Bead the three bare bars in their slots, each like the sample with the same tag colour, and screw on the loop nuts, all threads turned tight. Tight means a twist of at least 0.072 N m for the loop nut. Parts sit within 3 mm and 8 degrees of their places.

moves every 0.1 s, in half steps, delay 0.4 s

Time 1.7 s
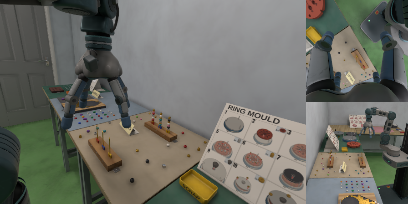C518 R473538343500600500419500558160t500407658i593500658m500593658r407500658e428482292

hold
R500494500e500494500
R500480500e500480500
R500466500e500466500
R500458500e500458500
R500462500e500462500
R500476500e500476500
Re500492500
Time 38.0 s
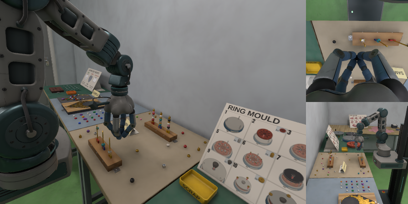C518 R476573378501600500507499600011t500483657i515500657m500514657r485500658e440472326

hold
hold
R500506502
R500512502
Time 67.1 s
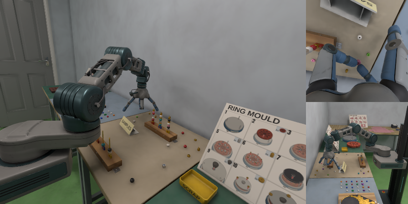C518 R491585480500600500485500599006t500488627i609500650m500513628r390500648e468501411

R477466401498506502500i496500502r505500503
R477474397498506502500i495500502r505500503
R477482393498506500500
R477490393498506500500
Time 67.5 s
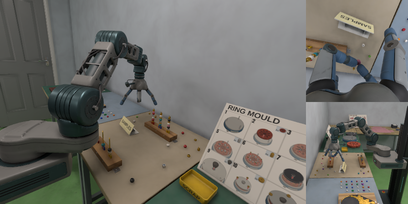C518 R488572465500600501488499599006t500488627i604500653m500513628r395500651e466491398

R477496393498506502500
R477500393
R475506393498504502500
R475510393498506502500
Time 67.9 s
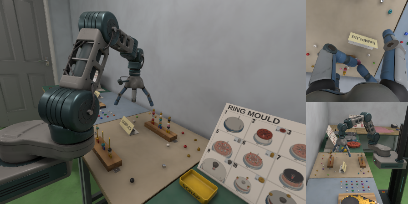C518 R483566444501600501493499600006t500488627i599500655m500513628r401500655e461481377

R477514395498506502500
R477516395498506502500
R477520395498506502500
R477524399498506500500
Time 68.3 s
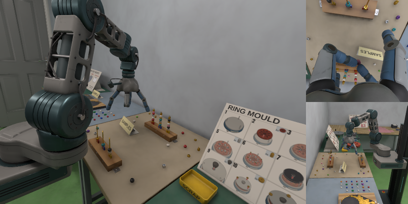C518 R478566421501600501497499600006t500488627i598500655m500513628r402500655e456475357

R479530403
R480532411500504502500
R485530431500506502500
R490528453498506500500e479500483
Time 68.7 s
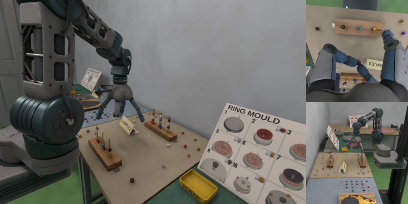C518 R473570398500600501501499600006t500488627i598500655m500513628r402500655e449472338

R495522476498504500500
R496514490t500502499i499500501m500495495r501500500
R500506500500502500500
hold
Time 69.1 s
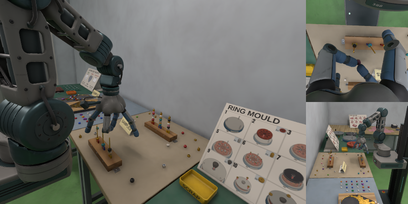C518 R469576380500600501505499600006t500488627i598500655m500513628r402500655e442472325

R500500500
hold
hold
hold
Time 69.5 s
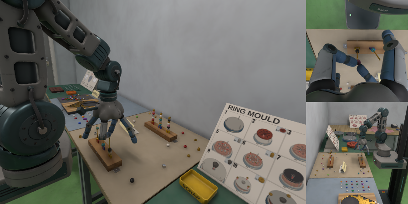C518 R469580377500600500507500600006t500488628i598500656m500513627r403500656e440472325

R500506500
R500512500t500503497m500496497
R500516500
R500516500
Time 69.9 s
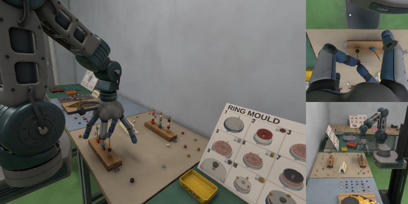C518 R469580377500600500508500600006t500487628i597500656m500512626r403500656e441472325

R500522500
R500530502e503506522
R498536500e505508526
R498540500e511508529
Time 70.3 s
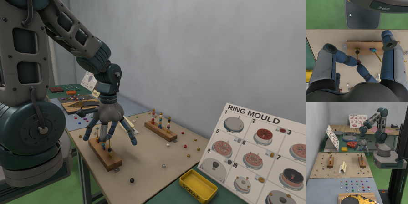C518 R469582377500600500508500600006t500487628i597500656m500512627r403500656e441472327

R498538500
R500528500
R498512500
hold
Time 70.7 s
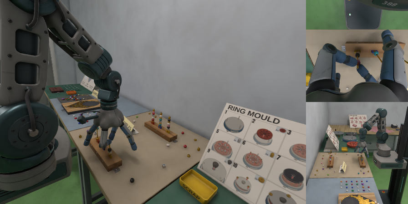C518 R469589377500600500508500600006t500487628i597500656m500512627r403500656e443473331

hold
R500502500m500497498
Rt500501499m500499499
Rt500499500m500501500
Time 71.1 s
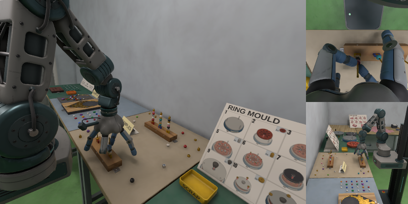C518 R469594377500600500508500600006t500487628i597500656m500512627r403500656e445474335

R500494502t500496500m500503500
R500476500t500494500m500506500
R500454500t500492500i513500493m500508500r488500494
R500434500i520500488r482500490
R506424502500502502500t500497500i520500487r484500491
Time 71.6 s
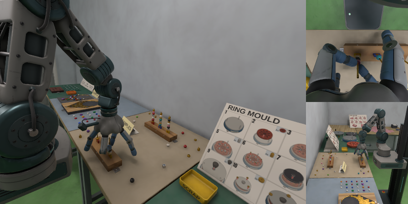C518 R469594377500600500508500600006t500487628i597500656m500513627r403500656e445474335

R524428511500504502500i515500488r484500489
R547438522498506500500i510500492r489500491
R568450535498506500500r491500493
R584458544498506500500i504500497
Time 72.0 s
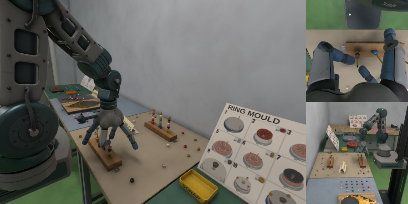C518 R469585377501600500507499600021t500480628i607500651m500520627r394500651e441473329

R592466546500506500500
R594474546500508500500
R596478547500508500500r499500499
R596482549500506498500
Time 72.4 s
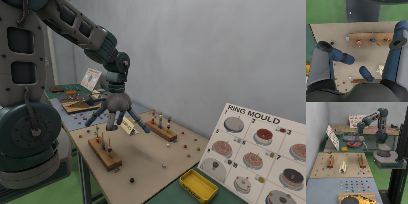C518 R479570382500600500511500599023t500479628i623500639m500521627r378500640e445472330

R596486549500506498500
R596488547500508498500e565532557
R598490547500506498500
R596492547500506498500
